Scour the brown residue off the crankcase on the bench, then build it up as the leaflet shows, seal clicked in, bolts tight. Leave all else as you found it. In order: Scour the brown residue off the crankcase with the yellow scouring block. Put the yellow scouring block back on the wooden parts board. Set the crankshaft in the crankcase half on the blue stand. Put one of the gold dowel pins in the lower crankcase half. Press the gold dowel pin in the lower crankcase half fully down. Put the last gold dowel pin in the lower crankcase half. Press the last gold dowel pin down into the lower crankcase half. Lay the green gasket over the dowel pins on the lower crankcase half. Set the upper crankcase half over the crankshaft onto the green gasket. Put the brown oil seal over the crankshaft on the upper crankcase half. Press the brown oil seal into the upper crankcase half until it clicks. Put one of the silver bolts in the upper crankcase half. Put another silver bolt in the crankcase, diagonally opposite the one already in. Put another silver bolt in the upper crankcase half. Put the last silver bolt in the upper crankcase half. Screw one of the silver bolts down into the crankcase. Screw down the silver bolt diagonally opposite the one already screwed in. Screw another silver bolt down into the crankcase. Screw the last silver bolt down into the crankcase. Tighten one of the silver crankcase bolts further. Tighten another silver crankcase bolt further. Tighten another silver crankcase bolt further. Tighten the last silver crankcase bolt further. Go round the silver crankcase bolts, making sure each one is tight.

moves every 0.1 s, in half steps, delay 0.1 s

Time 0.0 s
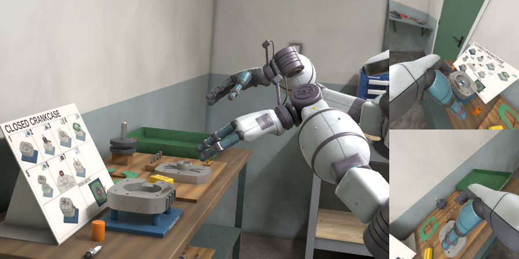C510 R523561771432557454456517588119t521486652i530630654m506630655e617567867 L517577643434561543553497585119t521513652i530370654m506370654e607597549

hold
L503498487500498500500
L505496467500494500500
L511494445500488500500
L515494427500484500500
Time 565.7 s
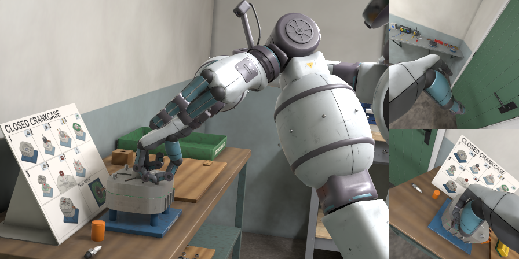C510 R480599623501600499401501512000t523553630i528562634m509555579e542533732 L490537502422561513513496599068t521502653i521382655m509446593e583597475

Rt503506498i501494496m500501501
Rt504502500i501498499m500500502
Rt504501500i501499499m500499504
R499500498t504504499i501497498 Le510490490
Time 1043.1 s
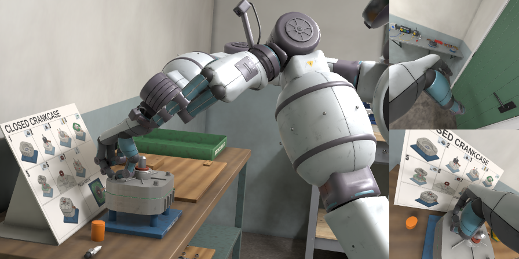C510 R454600630500600500417500556000t522545633i527568635m509556578e534529714 L490537503422561513514496599068t521502653i521382655m509446593e584595474

R499502498500522500500
R499502498500542500500e487502459
R498502497500534500500
hold
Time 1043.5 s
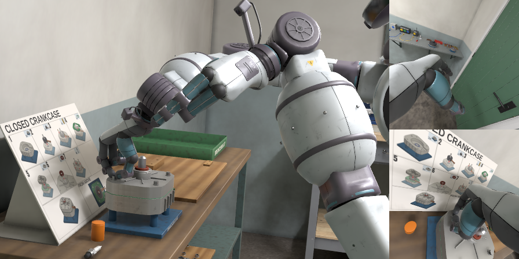C510 R455599630500600500426500567000t522544633i528568635m509556578e533529710 L490537503422561513514496599068t521502653i521382655m509446593e584595474

hold
Rt506517491i503487492
hold
R497502499500514500500
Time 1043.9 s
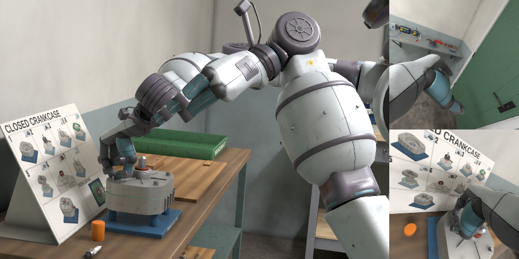C510 R455599630499600500430500571000t522545633i527568635m509556578e532529708 L490537503422561513514496599068t521502653i521382655m509446593e584595474

R497502499500534500500
R496504497502538499500
R495504498502522499500
hold
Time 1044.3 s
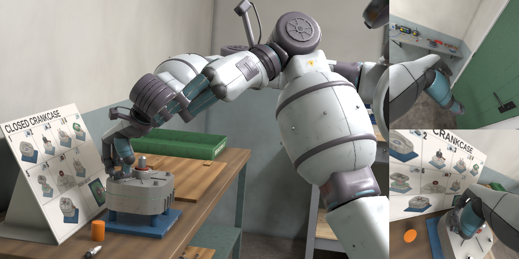C510 R455599630500600501445499583000t522545633i527568635m509556578e531531704 L490537503422561513514496599068t521502653i521382655m509446593e584595474

hold
R498502501
hold
hold
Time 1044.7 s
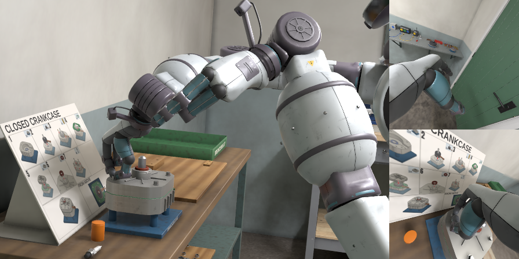C510 R455599630499600500445499584000t523545633i528568635m509556578e530531703 L490537503422561513514496599068t521502653i521382655m509446593e584595474

hold
R500500500
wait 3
Rt504512494i502491495
Rt501504499i500497499
Rt500499500i500501500
hold
Rt500498500
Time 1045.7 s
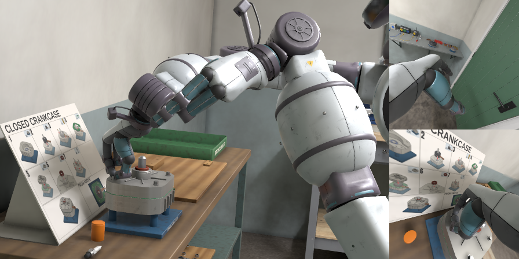C510 R455599630500600501445499584000t523544634i527568635m509556578e530531703 L490537503422561513514496599068t521502653i521382655m509446593e584595474

Ri500501500
Rt500496500i499504500
Rt501492500i499510500m500499505
Ri498510500m500499507
Rt501497499i499506500m500500507
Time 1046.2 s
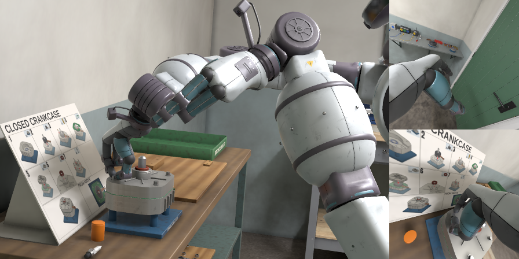C510 R455599630500600501445499584007t523538634i527575635m509555581e530531703 L490537503422561513514496599068t521502653i521382655m509446593e584595474

Rm500500508
Rt500501500m500500507
Rm500499506
R496500500
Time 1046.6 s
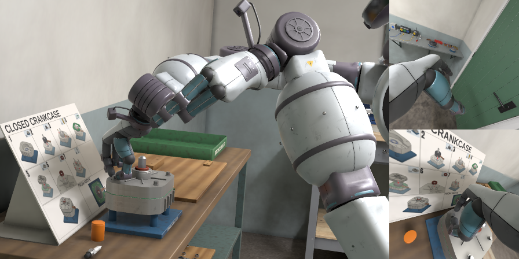C510 R455599630500600501445499584010t524537633i526579635m509555591e530531703 L490537503422561513514496599068t521502653i521382655m509446593e584595474

R495502498
R495502498
hold
hold
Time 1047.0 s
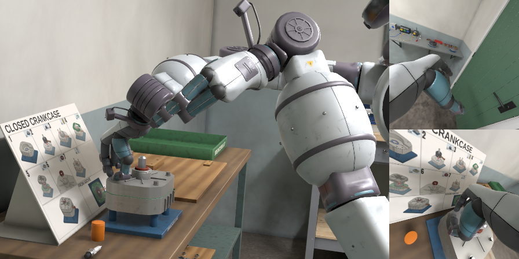C510 R454600630500600501445499584010t524537633i526579635m509554592e530531702 L490537503422561513514496599068t521502653i521382655m509446593e584595474

hold
R503498498
R507498496497498499500
R505500497497478499500
R500502500500458500500
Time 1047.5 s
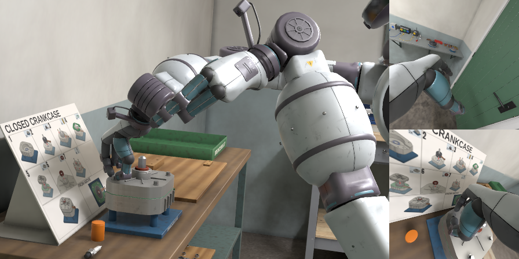C510 R455599629500600500444500583010t524537633i526579635m509554592e530531703 L490537503422561513514496599068t521502653i521382655m509446593e584595474

R497500504500446500500e516488553
R497498502498444501500
R497500502498444501500e520490557
R497500499498442501500
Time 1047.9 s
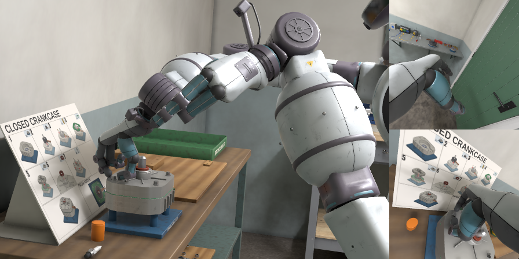C510 R455600629500600500418500557010t524537633i526579635m509554592e533530712 L490537503422561513514496599068t521502653i521382655m509446593e583596474

R497500499498442501500
R497502502497444499500e522500552
R497500502497444499500
R497500499498446501500t500501500i500499500
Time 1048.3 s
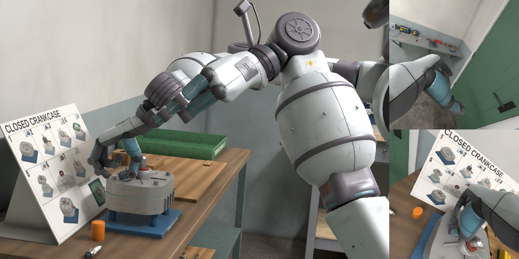C510 R454600629500600500402500521010t524537633i526579635m509554592e537529722 L490537503422561513514496599068t521502653i521382655m509446593e584596474

R498502501498466501500t500505500i500495500
hold
Ri500495500
Rt500503500i500495500
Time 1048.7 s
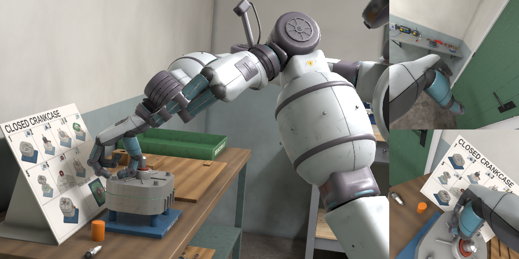C510 R454600629500600500400500501003t524541633i527575635m509554592e540530727 L490537503422561513514496599068t521502653i521382655m509446593e584595474

R500500500500502500500i500495500
R500500500500508500500t500503500i500495500
R502500499500530500500t500504500i500495500e488492475
R504502500500556500500t500500499i500499499
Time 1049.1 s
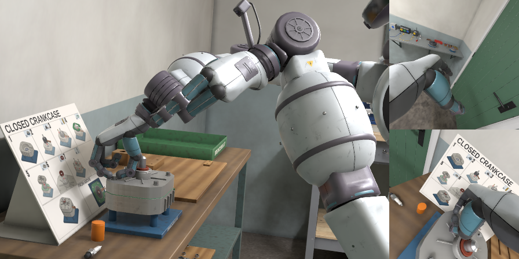C510 R454600629500600500400500505000t524543634i527570636m509554592e539530727 L490537503422561513514496599068t521502653i521382655m509446593e584595474

R504502500500570500500t501505497i501495497m500500498
R504504500502568499500t502510494i502489493m500499496e474498437
R503500498502546499500t502514493i503485492
R503500498m500500496
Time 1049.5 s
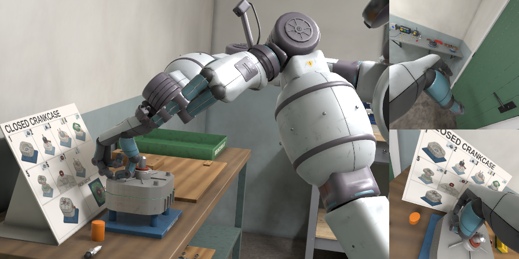C510 R454600629500600499412501548000t524545632i527570635m509554590e535530718 L490537503422561513514496599068t521502653i521382655m509446593e584595474

Rt502514494i503484491m500500496
Rm500500496
Rm500500496
R501504497502514499500i501484490m500500496
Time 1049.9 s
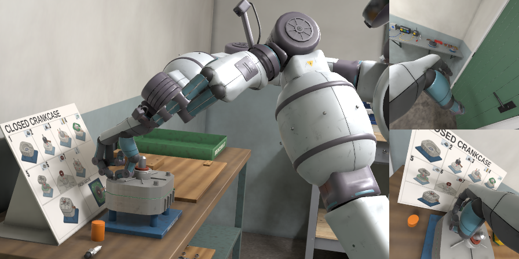C510 R454599630500600499414500552000t525546633i530570636m509554586e534529715 L490537503422561513514496599068t521502653i521382655m509446593e584595474

R503504496502542499500
R503504498502564499500m500500497e478512436
R505504497500574500500
R506504499502560499500m500501498
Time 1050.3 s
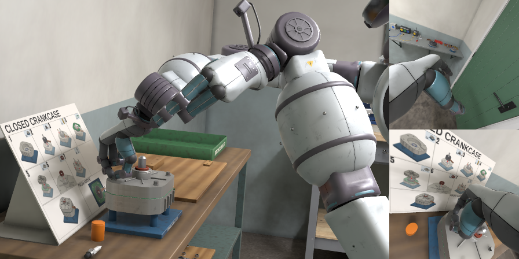C510 R455599629500600499434500575000t524546633i527570636m509554581e532530709 L490537503422561513513496599068t521502653i521382655m509446593e584595474

hold
R504504500502508499500
Rm500501499
hold
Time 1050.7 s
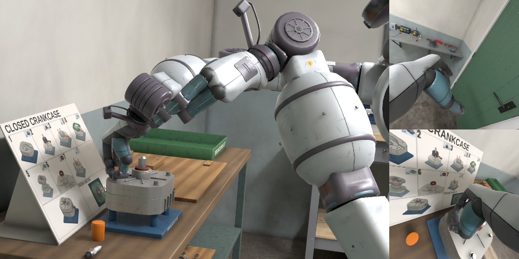C510 R455599629500600500451500587000t524546633i527570636m509555580e530533701 L490537503422561513514496599068t521502653i521382655m509446593e584595474

R503504501499504498500
R504504500499528498500e493486472
R506504499500556500500e489470442
R506504499502570499500e488480429
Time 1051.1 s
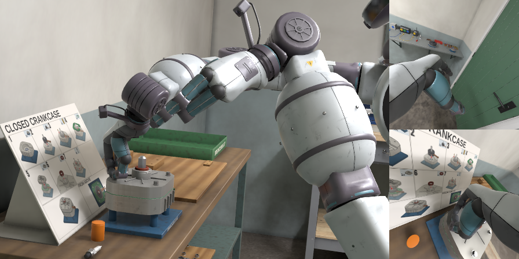C510 R455599629500600499462501592000t525545633i527569636m509556579e529532699 L490537503422561513514496599068t521502653i521382655m509446593e584595474

R506504499502568499500
R504504500501546497500
hold
hold
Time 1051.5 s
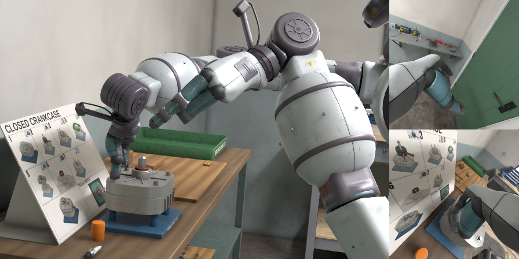C510 R455599629500600499500501600000t525545633i527569636m509556579e528531688 L490537503422561513514496599068t521502653i521382655m509446593e584595474

hold
hold
R500500500500500500500
hold
hold
hold
R500500500
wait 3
Rt501510496i503488493
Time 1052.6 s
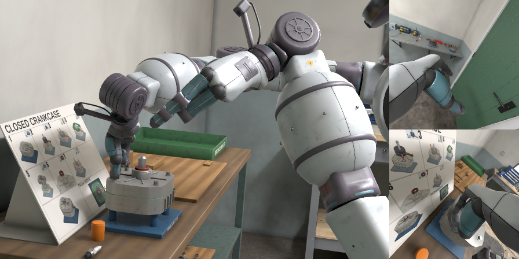C510 R455599629500600499500501600000t525545633i527569636m509556579e528531687 L490537503422561513514496599068t521502653i521382655m509446593e584595474

Rt500503499i501496498
Rt500499500i499500500
Ri499501500
Rt500499500i499502500
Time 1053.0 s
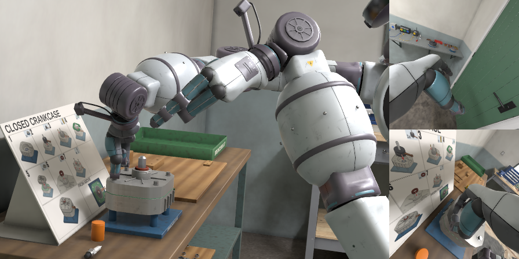C510 R455599629500600499500501600000t525545633i527569636m509556579e528531687 L490537503422561513514496599068t521502653i521382655m509446593e584595474

Rt500498500
Rt500496500i499504500
Rt500492500i499508500m500499505
Ri499508499m500500507
Rt500497500m500500507
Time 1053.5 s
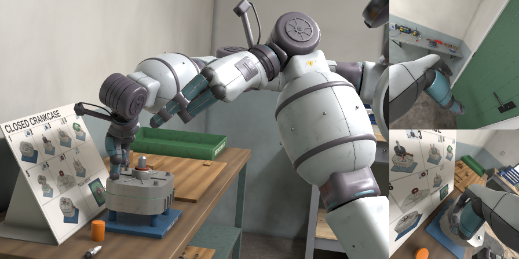C510 R455599629500600499500501600004t525540633i527574636m509555580e528531687 L490537503422561513514496599068t521502653i521382655m509446593e584595474

Rm500500508
Rm500500506
Rm500499505
hold
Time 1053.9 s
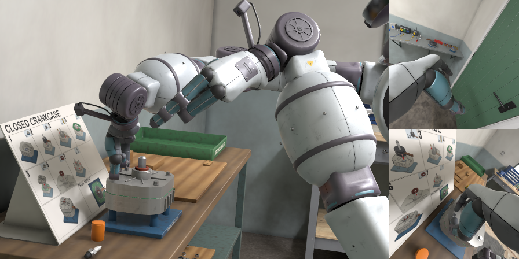C510 R455599629500600499500501600010t524537633i526579635m509555589e528531687 L490537503422561513514496599068t521502653i521382655m509446593e584595474

Rm500500502
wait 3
R498502501500496500500
R498502501500474500500e503474517
R498500501500452500500e508450535
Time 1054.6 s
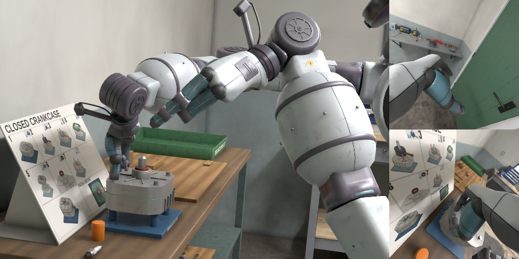C510 R455599629500600499500501600009t524537633i526580635m509555593e528531687 L490537503422561513514496599068t521502653i521382655m509446593e584595474

R499498503501440502500
R500498504498438501500e512464555
R499502503498436501500
R497498504498436501500e515488565
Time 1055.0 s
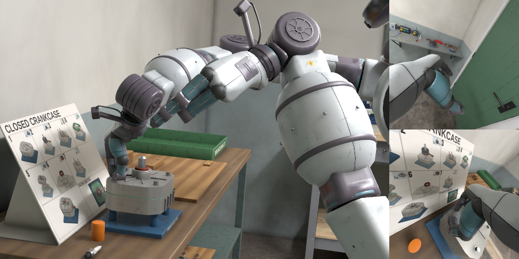C510 R455600629500600500463500593009t524537633i526580635m509555593e529523695 L490537503422561513514496599068t521502653i521382655m509446593e584595474

R499502503498436501500
R498500501498436501500
R498500501498436501500
R498500501498436501500
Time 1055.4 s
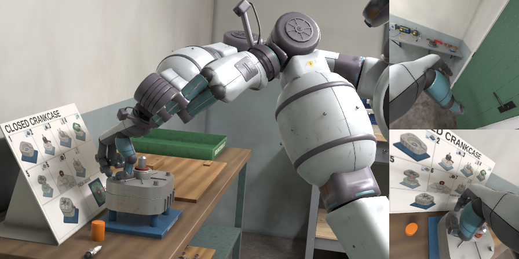C510 R454599629500600500426500567009t524537633i526580635m509555593e533521707 L490537503422561513514496599068t521502653i521382655m509446593e584595475

R497500502497438499500e522496561
R497502502497438499500
R497500502498436501500
R497500502497440502500t500501500i500499500e523508554
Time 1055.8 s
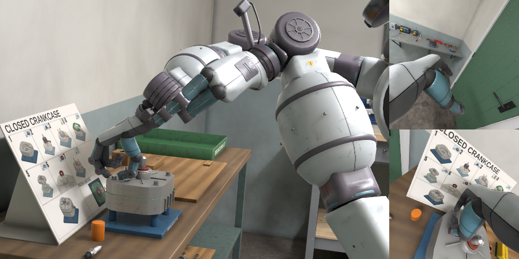C510 R454600629501600501404500529009t524537633i526580635m509555593e537520719 L490537503422561513514496599068t521502653i521382655m509446593e584596475

R498500501496462500500t500504500i501495500
R498500501497486499500
Rt500504500i501495500
R499500498500502500500i500495500
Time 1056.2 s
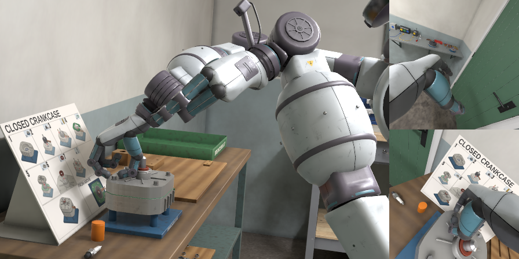C510 R454600629500600500400500501006t525539633i527577635m509555593e540521726 L490537503422561513514496599068t521502653i521382655m509446593e584595475

Rt499502500i500495500
R500500500500508500500t499503500i500495500
R501500502500532500500t500503500i500501500
R503502501500560500500t500499500i500499500e478500453
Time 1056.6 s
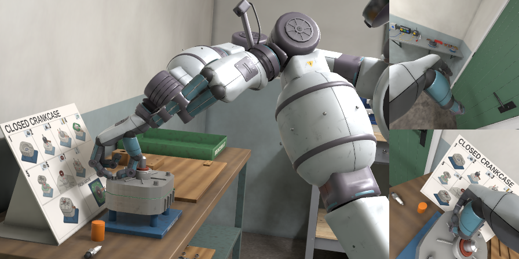C510 R454600629500600500400500503000t524543633i527571636m509555593e539521725 L490537503422561513514496599068t521502653i521382655m509446593e584595474

R503502498500574500500t501504497i501494497m500500498
R503502496502578499500t501510495i502488494m500499496e473500430
R503500496502578499500t502515493i503485492
R503500498502578499500t502513494i503486492m500500496e472502417
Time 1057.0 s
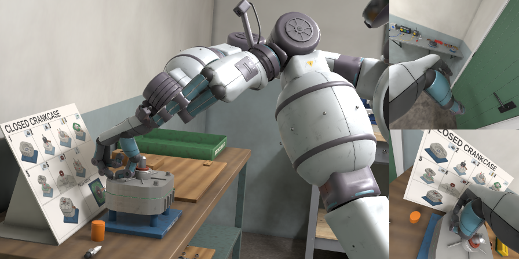C510 R454600629500600499412501547000t524545632i527570635m509555591e535522715 L490537503422561513513496599068t521502653i521382655m509446593e584595474

R503502498502578499500t503514493i503485491m500500496
R503502496502578499500m500500496
R502502495502578499500m500500496e481528424
R500502496503578498500m500500496e483512416
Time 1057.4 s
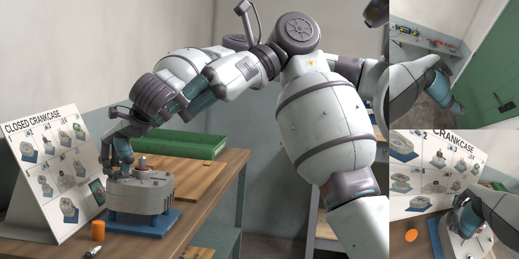C510 R455599629500600498449501586000t525545632i530569635m509554586e530524701 L490537503422561513513496599068t521502653i521382655m509446593e584595474

R500502496503578498500
R500502496502578499500t502515493m500500496e489522426
R500502496501578497500e493520430
R498502497501572497500e496500431
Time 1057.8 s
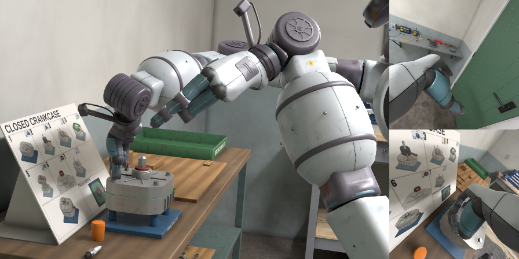C510 R455599629500600499500501600000t524545632i530569636m509554582e528528686 L490537503422561513513496599068t521502653i521382655m509446593e584595474

R499502498502548499500m500502498
hold
R498502501500504500500
hold
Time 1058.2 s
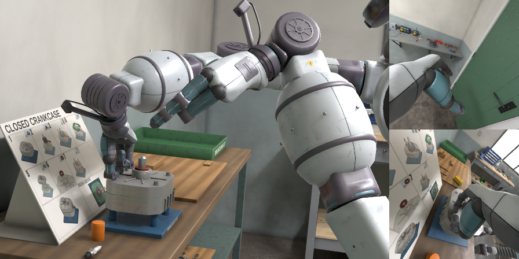C510 R455599628500600500534500594000t524545633i530569636m509556579e527528677 L490537503422561513514496599068t521502653i521382655m509446593e584595474

hold
Rt501507497i499492496
Rt499500500i500499500
Rt500499500i500501500
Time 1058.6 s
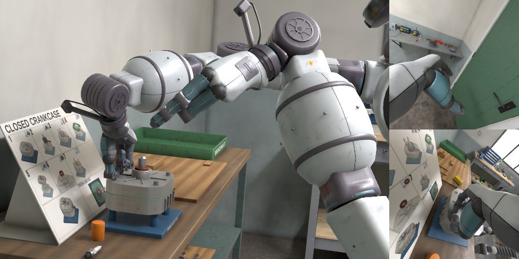C510 R455599628500600500534500594000t524545633i530569636m509556578e527529677 L490537503422561513514496599068t521502653i521382655m509446593e584595474

Ri501501500
Rt501499500i501502500
Rt501498500
Rt501494500i500505500m500500501
Rt500490500i498509499m500499506
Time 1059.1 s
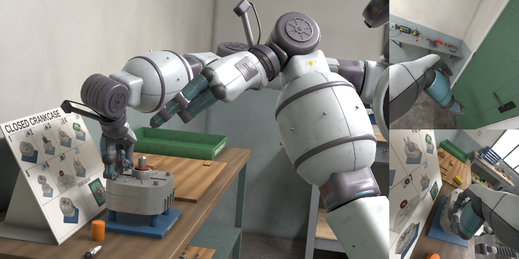C510 R455600628500600500535500594000t524543633i531571636m509556578e527529677 L490537503422561513514496599068t521502653i521382655m509446593e584595474

Rt500493501i497507500m500499507
Rt500498501i497504500m500500507
Ri498501500m499500507
Rm499500506
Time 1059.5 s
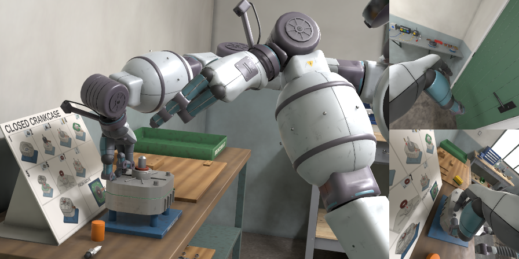C510 R455600628500600500535500594011t524536633i527579636m509555586e527529677 L490537503422561513514496599068t521502653i521382655m509446593e584595474

Ri499500500m500499506
Ri499500500
hold
hold
hold
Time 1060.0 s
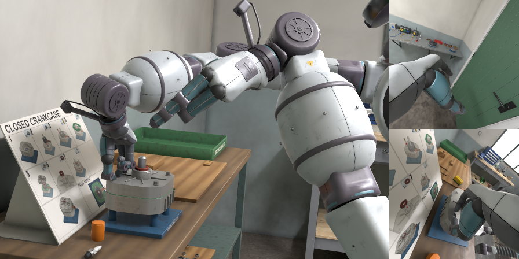C510 R455600628500600500535500594010t524537633i526579636m509554593e527529677 L490537503422561513514496599068t521502653i521382655m509446593e584595474

R500500500500496500500
R500500500500474500500
R499500503500448500500e504494544
R500498504500434500500e504502560
R499498503498432501500e507476558
